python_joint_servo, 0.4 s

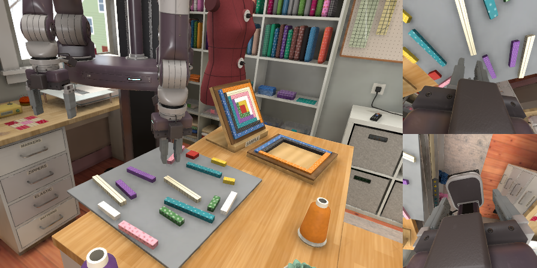R joints -18 10 34 114 0 23 18, 332 -104 861, 0 0 -100, 0 -100 0, 94. L joints 13 44 7 115 7 17 10, 382 254 788, -4 -4 -100, 49 -87 1, 25. Torso joints 644. Base. Camera 967 407 1130, -90 -11 -41, -15 99 5
right.servo_j([-0.314, 0.171, 0.597, 1.983, -0.004, 0.400, 0.318])
right.gripper.move(0.094)
left.servo_j([0.233, 0.764, 0.128, 2.013, 0.114, 0.304, 0.172])
left.gripper.move(0.025)
torso.move(0.644)
base.move(0.000, 0.000, 0.000)

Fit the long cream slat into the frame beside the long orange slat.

right.servo_j([-0.314, 0.172, 0.597, 1.983, -0.002, 0.400, 0.316])
left.servo_j([-0.027, 0.875, 0.089, 1.856, 0.094, 0.342, 0.727])
